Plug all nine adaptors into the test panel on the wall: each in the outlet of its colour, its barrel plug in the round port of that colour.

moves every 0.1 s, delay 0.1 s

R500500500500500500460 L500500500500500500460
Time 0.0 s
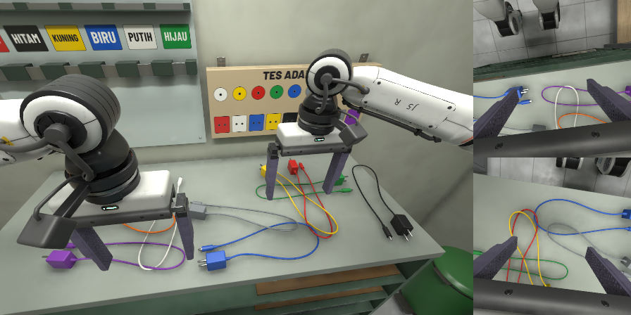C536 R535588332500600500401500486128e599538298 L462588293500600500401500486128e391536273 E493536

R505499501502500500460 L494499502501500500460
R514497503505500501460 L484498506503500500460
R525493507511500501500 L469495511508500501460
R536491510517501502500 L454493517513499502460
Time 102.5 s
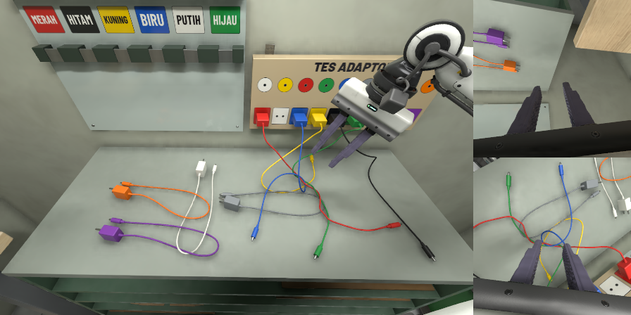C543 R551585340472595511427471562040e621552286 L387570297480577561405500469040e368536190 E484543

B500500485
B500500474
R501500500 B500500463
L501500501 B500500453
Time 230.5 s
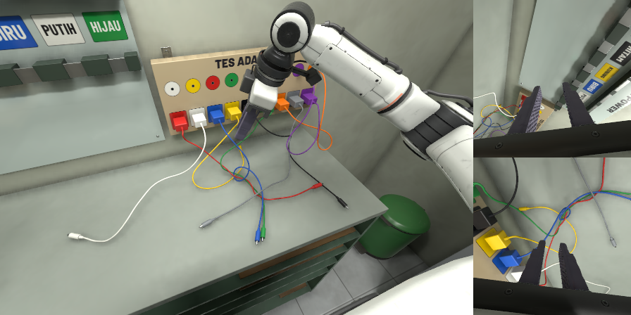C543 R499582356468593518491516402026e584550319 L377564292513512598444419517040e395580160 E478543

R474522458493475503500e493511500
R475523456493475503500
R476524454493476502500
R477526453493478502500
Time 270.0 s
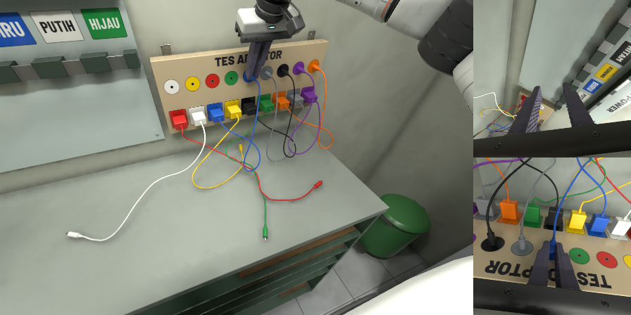C543 R509558398485591539407500464010e570514320 L377562292513512598444419517040e394579160 E478543

R496500510
R496500513502500500500
R495500515502500501500
R499502503500500500500
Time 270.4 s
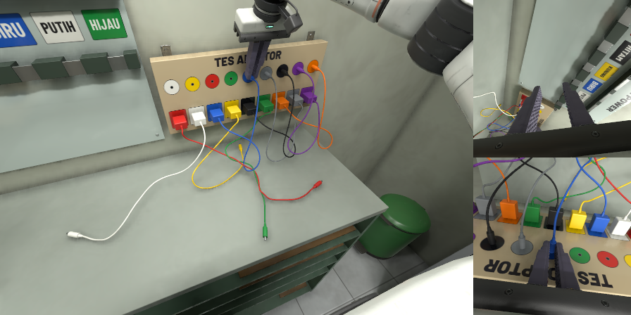C543 R508558399486592537407501464010e566514321 L377562292513512599444419517040e394579161 E478543

hold
hold
hold
hold
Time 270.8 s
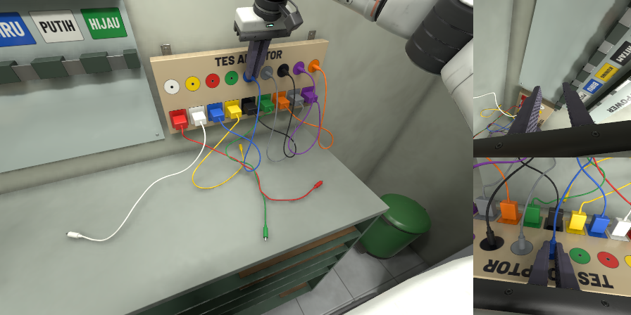C543 R509558399486592536407501464010e566514320 L377562292513512598444419517040e394579160 E478543

R498501502501500500516
R499501500
R500501498
hold
R501501498
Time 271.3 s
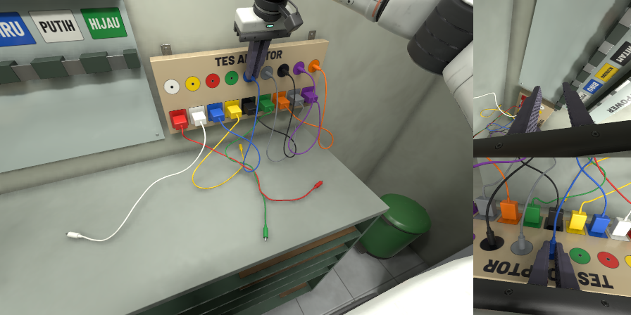C543 R509558398487592537407501464016e568514320 L377563292513512598444419517040e395579160 E478543

hold
hold
hold
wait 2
R502491494
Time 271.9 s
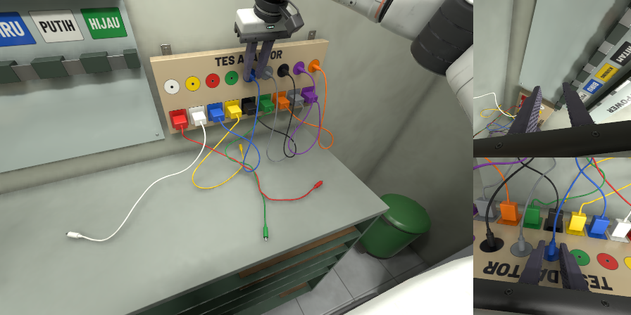C543 R509558398486592537407501464026e568514320 L377563292513512598444419517040e395579160 E478543

R505482487
R513477475500503500500
R521480466500507500500e533489487
R529499464500513500500e539496486
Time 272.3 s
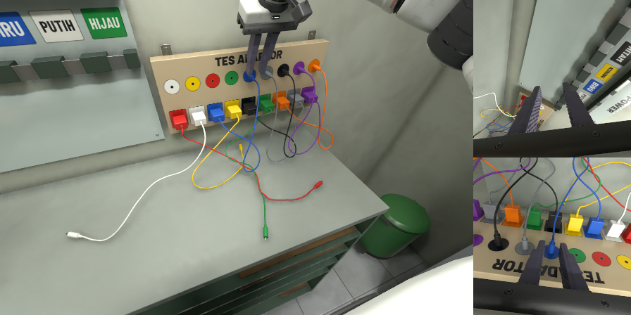C543 R512552392487592537406501466026e574511318 L377563292513512598444419517040e395579160 E478543

R535522465500519500500e541507487
R535535470500523500500e536512488
R533538474500525500500e526512491
R531538476500526500500e520512493
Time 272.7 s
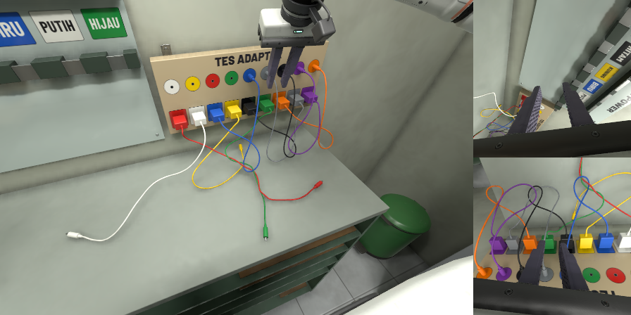C543 R526558377497591541400501491026e591512312 L377563292513512598444419517040e394579160 E478543

R530538476500526500500e516511494
R530538476500527500500
R530537476500527500500
R530537475500527500500
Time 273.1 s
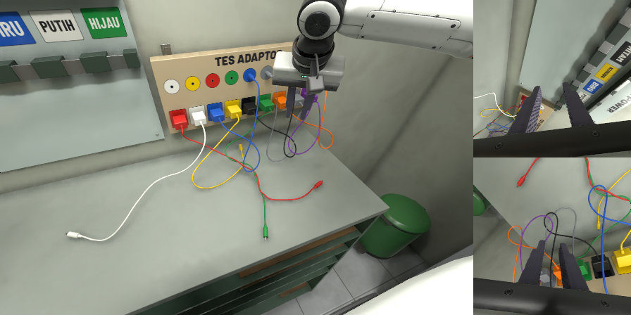C543 R539574367513591540405500530026e599518309 L377562292513512598444419517040e394579160 E478543

R530538475500526500500
R531540475500524500500
R529542476501522500500e512515494
R524540479501517500500e508511495
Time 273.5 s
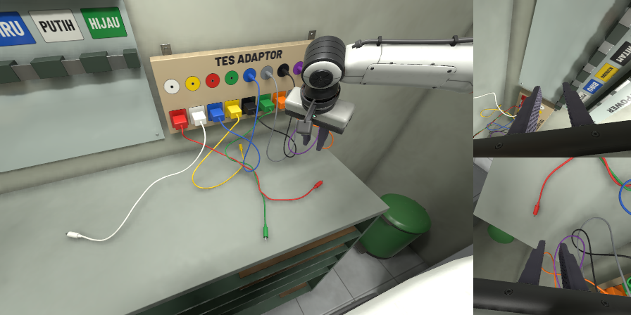C543 R553591356528590533423500564026e604525307 L377562292513512598444419517040e395579160 E478543

R517536484500511500500
R509529491499505500500
R503521497
R500511500500500500500
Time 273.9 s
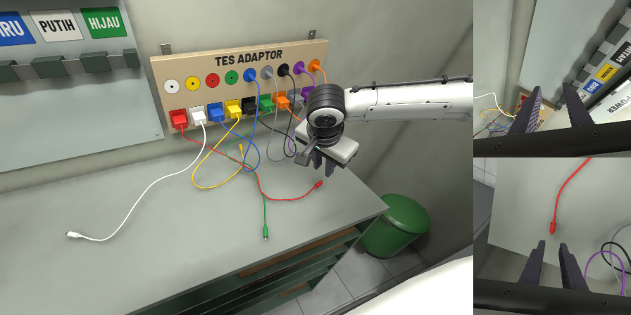C543 R561607349534590528436500577026e607529306 L377562292513512598444419517040e394579160 E478543

hold
hold
hold
R501504501
R501510501
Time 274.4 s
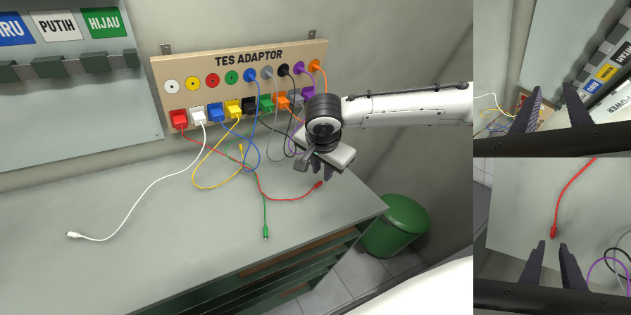C543 R561610349534590528437500577026e607530306 L377562292513512598444419517040e394579160 E478543

R502517501
R501521501
R501520500
R500515500
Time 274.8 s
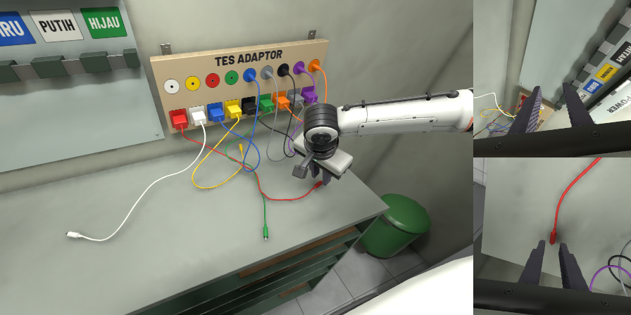C543 R562617350534590528437500577026e606532307 L377562292513512598444419517040e394579160 E478543

R500511500500500500500
R500507501
R500503500
hold
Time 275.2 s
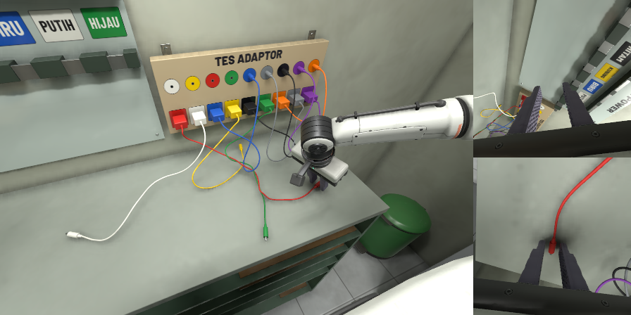C543 R562622350534590528437500577026e605534308 L377562292513512598444419517040e394579160 E478543

hold
hold
R500500500500500500474
hold
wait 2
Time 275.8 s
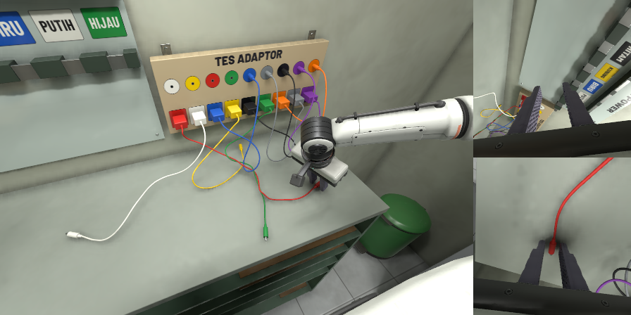C543 R562622350534590528437500577026e605534308 L377562292513512598444419517040e394579160 E478543

hold
hold
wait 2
R500489500
R499475501e503490497
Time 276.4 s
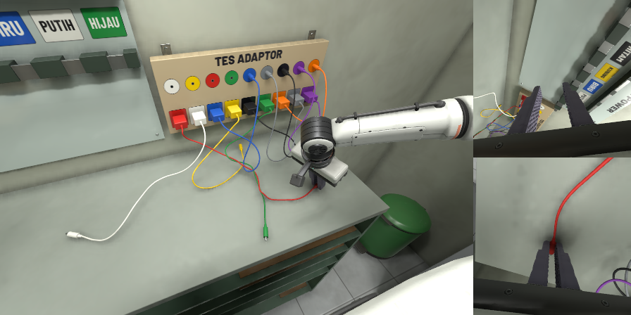C543 R562622350534590528437500577010e605534308 L377562292513512598444419517040e395579160 E478543

R495460502500498499500e501485498
R489450503499495497500e495483502
R479447505498490494500e482478510
R469450508497486491500
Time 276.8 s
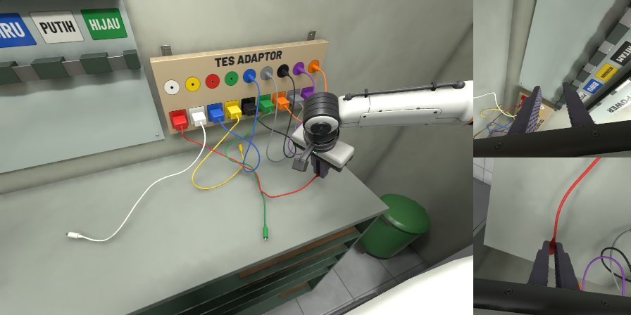C543 R559606351534590529434501575010e605529307 L377563292513512598444419517040e395579160 E478543

R462454510496483490500
R458459511495481491500
R456463512495479492500
R456466513495478492500
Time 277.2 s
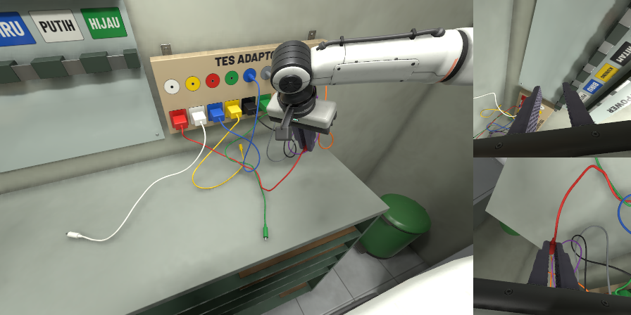C543 R543585354538586533418515555010e590519315 L377563292513512598444419517040e395579160 E478543

R455468513494477494500e464480506
R454470513493476497500e469482503
R454471513494475501500e477487501
R454474514495474505500e485492500
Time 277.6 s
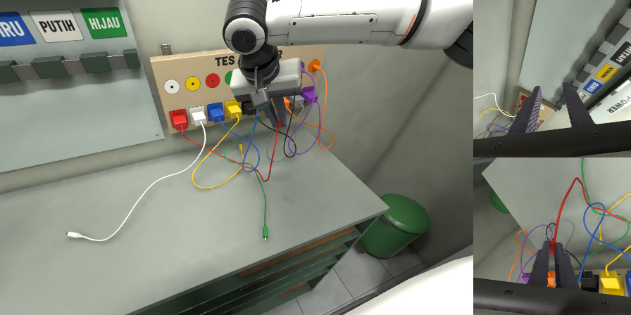C543 R523571360534586537406527522010e574510318 L377563292513512598444419517040e395579160 E478543

R454477516496474510500e493497500
R454480517498475513500e499500500
R454482521500478515500
R454485525502482515500
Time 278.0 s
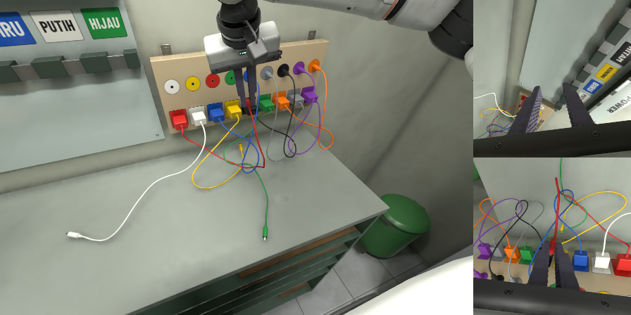C543 R503561366508592539403515484010e569508318 L377563292513512598444419517040e395579160 E478543

R462494530502488510500
R473501531502493506500
R484505526
R492506519501499501500
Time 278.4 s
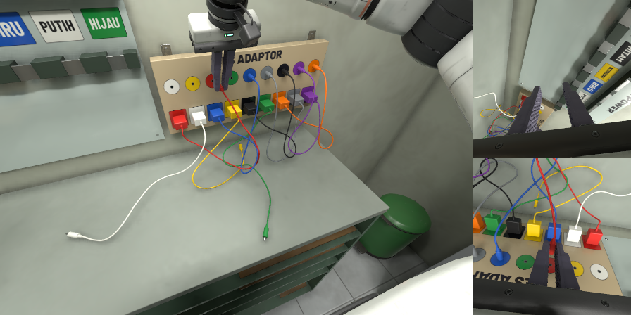C543 R486557378485591540407501465010e563512320 L377563292513512598444419517040e395579160 E478543

R497504510
hold
hold
hold
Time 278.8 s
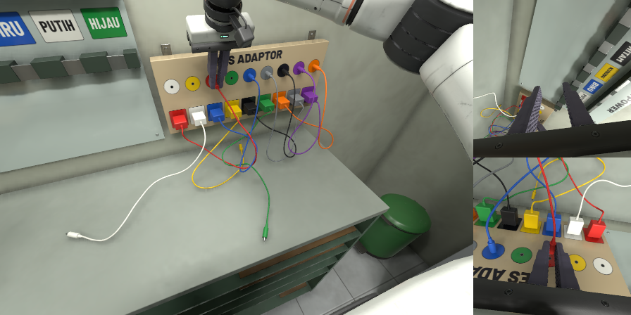C543 R484558383484590540407500463010e559513321 L377563292513512598444419517040e395579160 E478543

R500500503
R499500505
R498501505
R498500505500501500500
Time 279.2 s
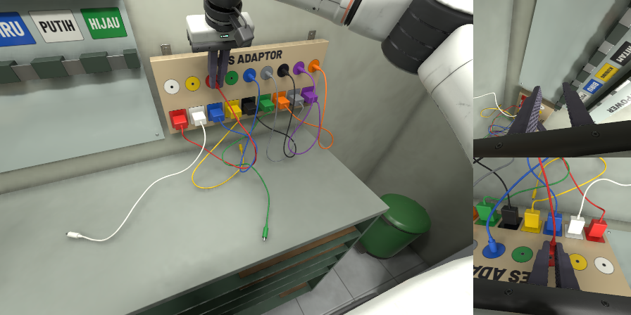C543 R484558384484590540407500464010e558513321 L377563292513512598444419517040e395579160 E478543

R498500506
R498500506
hold
hold
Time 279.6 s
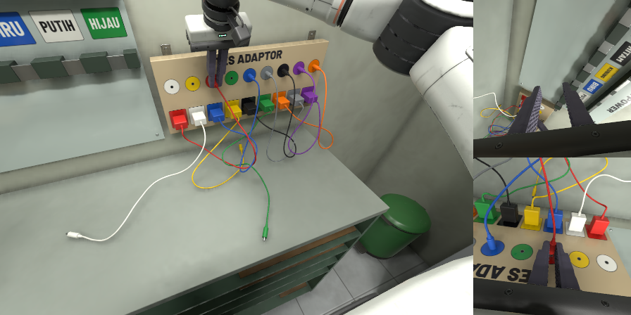C543 R483559386485590540407500464010e556514321 L377563292513512598444419517040e395579160 E478543

R499499502
R499499504
R498499506
R497500508
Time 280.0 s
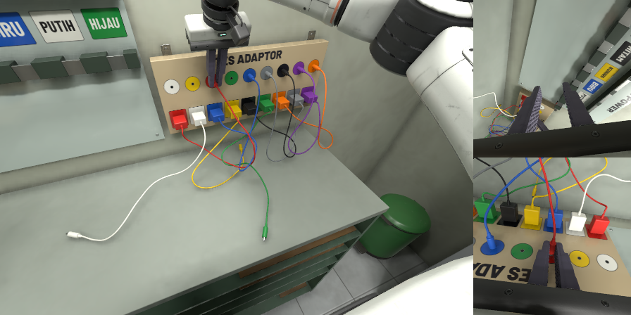C543 R483559387485591539407500464010e555514321 L377562292513512598444419517040e394579160 E478543

R497500509
R497500511
R496500512501500500500
R496500514
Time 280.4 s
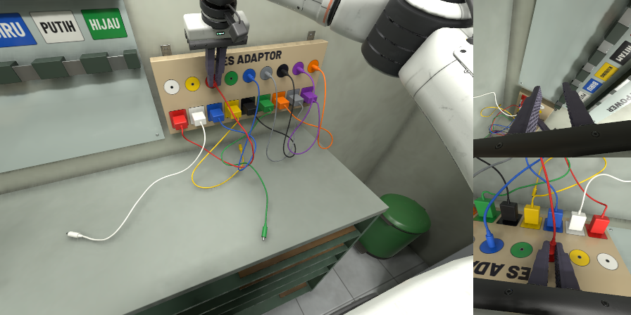C543 R482559388486591538407500464010e552514321 L377562292513512599444419517040e394579160 E478543

R496501514
R496500514502501501500
R495500517502501501500
R499502503501500500500
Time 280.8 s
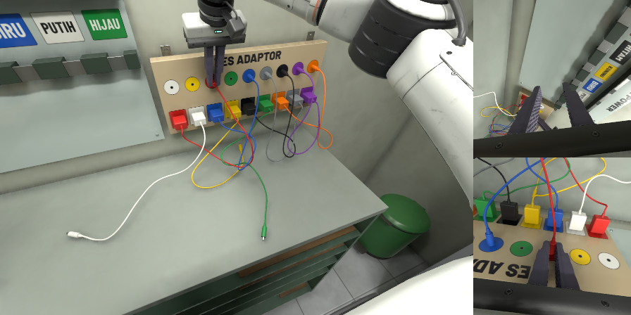C543 R481559389487593535407501464011e547515321 L377562292513512599444419517040e394579161 E478543

hold
hold
hold
R498502503
